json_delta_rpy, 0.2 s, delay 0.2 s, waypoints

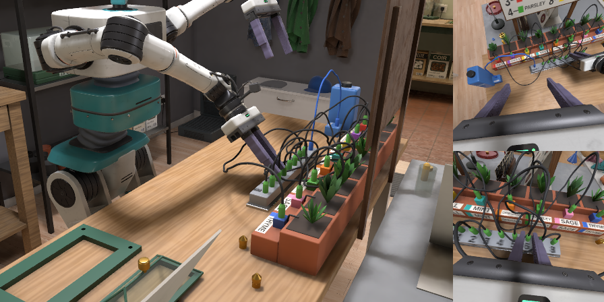R 610 -98 927, 70 -5 -71, -7 -100 0, 20. L 485 218 1160, 49 -11 -86, -21 -98 0, 100. Base. Camera 943 -1114 1412, -39 84 -38, 90 43 2

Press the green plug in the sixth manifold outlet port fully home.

{"right": {"position": {"x": -35.7, "y": 5.0, "z": 50.0}, "rotation": {"roll": 0.1, "pitch": -0.1, "yaw": 0.0}}, "left": {"position": {"x": 0.7, "y": 0.3, "z": 0.0}}}
